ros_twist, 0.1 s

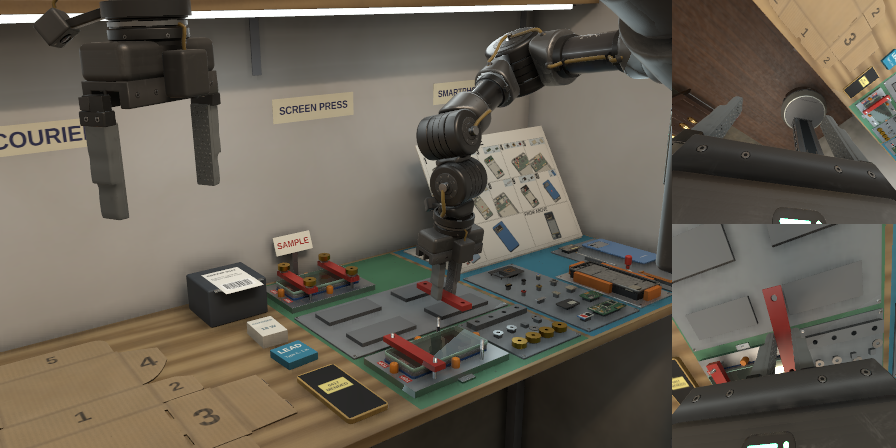R 466 -275 924, 13 -8 -99, -54 -84 0, 21. L 516 366 1259, 0 0 -100, 0 -100 0, 110. Base. Camera 133 802 1391, 43 -85 -29, -90 -44 -3

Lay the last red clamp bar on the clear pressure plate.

right_twist: {linear: {x: -0.119, y: 0.183, z: -0.006}, angular: {x: 0.00, y: 0.00, z: 0.00}}
right_gripper: {position: 0.016}
left_twist: {linear: {x: 0.000, y: 0.000, z: 0.000}, angular: {x: 0.00, y: 0.00, z: 0.00}}
left_gripper: {position: 0.110}
cmd_vel: {linear: {x: 0.000, y: 0.000}, angular: {z: 0.00}}
